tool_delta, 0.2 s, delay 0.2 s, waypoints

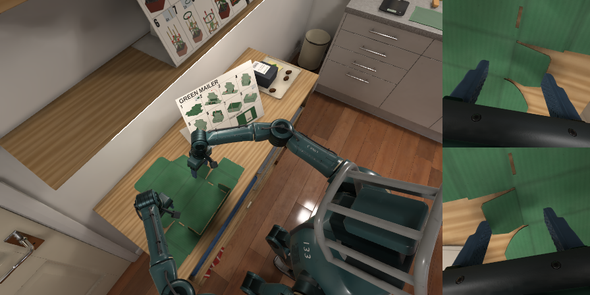R -97 956 492, -6 100 -7, -54 -9 -83, 71. L -228 956 288, 5 100 8, -55 10 -83, 71. Base. Camera 1863, 0 85 53, 100 0 0

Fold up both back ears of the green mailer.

R500476535502500501499 L499523534500500501500 B500500500
